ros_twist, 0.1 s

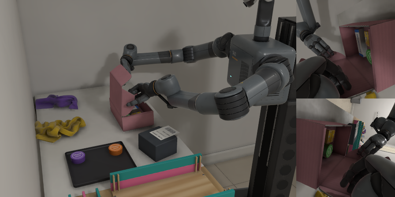R 655 -286 144, 79 35 -50, -42 91 -3, 22, tips 17 25 122, 25 65 123, 6 63 121, -13 40 65. L 607 -42 145, 86 -1 -50, 3 100 4, 15, tips 18 -30 121, 25 -62 122, 6 -63 121, -13 -40 64. Base. Camera 722 1224 736, -14 -90 -41, -99 16 0

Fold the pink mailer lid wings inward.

right_twist: {linear: {x: -0.021, y: -0.006, z: -0.005}, angular: {x: 0.10, y: 0.01, z: -0.60}}
right_gripper: {position: 0.000}
right_thumb: {thumb_x: -0.004, thumb_y: 0.018, thumb_z: -0.004}
right_index: {index_x: -0.005, index_y: -0.043, index_z: -0.012}
right_middle: {middle_x: 0.000, middle_y: -0.038, middle_z: -0.001}
right_ring: {ring_x: 0.000, ring_y: 0.001, ring_z: -0.018}
left_twist: {linear: {x: -0.026, y: -0.012, z: 0.000}, angular: {x: -0.05, y: -0.01, z: 0.61}}
left_gripper: {position: 0.021}
left_thumb: {thumb_x: -0.029, thumb_y: 0.287, thumb_z: 0.099}
left_index: {index_x: 0.010, index_y: -0.162, index_z: 0.053}
left_middle: {middle_x: 0.000, middle_y: -0.157, middle_z: 0.064}
left_ring: {ring_x: 0.000, ring_y: 0.000, ring_z: 0.048}
cmd_vel: {linear: {x: 0.000, y: 0.000}, angular: {z: 0.00}}
